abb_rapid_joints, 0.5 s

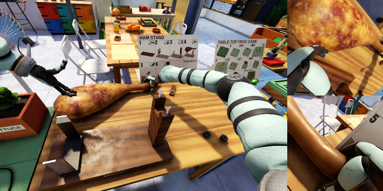R joints 82 58 -89 60 114 -30 18, 698 -292 14, 2 22 -98, 99 13 5, 57, tips 13 4 105, 18 74 105, 3 74 105. L joints 125 46 -134 69 -146 -75 95, 593 62 230, -20 -97 -10, -6 -9 99, 81, tips 13 31 89, 17 -110 90, 3 -110 91. Torso joints 191. Base. Head -21 34. Camera 178 -32 513, 65 -30 -70, -35 -93 7
T_ROB_R: MoveAbsJ [82.3,57.6,-89.0,60.1,113.8,-30.4,17.9], vmax, fine, tool0;
T_ROB_R: g_MoveTo 57.3;
T_ROB_R: Set_thumb [12.6,4.3,104.6];
T_ROB_R: Set_index [17.8,74.3,105.5];
T_ROB_R: Set_middle [3.2,74.1,105.5];
T_ROB_L: MoveAbsJ [125.3,46.2,-134.3,68.6,-146.1,-75.2,95.1], vmax, fine, tool0;
T_ROB_L: g_MoveTo 80.6;
T_ROB_L: Set_thumb [13.0,30.9,89.1];
T_ROB_L: Set_index [17.4,-110.1,89.9];
T_ROB_L: Set_middle [3.5,-110.4,91.0];
Set_torso [191.0];
Set_base [0.0,0.0,0.0];
Set_head [-21.0,33.9];

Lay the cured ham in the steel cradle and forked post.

T_ROB_R: MoveAbsJ [82.1,57.4,-88.8,59.7,114.0,-30.4,17.6], vmax, fine, tool0;
T_ROB_R: g_MoveTo 42.1;
T_ROB_R: Set_thumb [12.7,11.1,104.6];
T_ROB_R: Set_index [17.7,65.7,105.5];
T_ROB_R: Set_middle [3.2,64.6,105.5];
T_ROB_L: MoveAbsJ [125.2,46.2,-134.3,68.4,-146.1,-75.3,95.2], vmax, fine, tool0;
T_ROB_L: Set_thumb [12.0,30.4,89.3];
T_ROB_L: Set_middle [3.5,-110.5,91.0];
Set_head [-21.1,34.0];
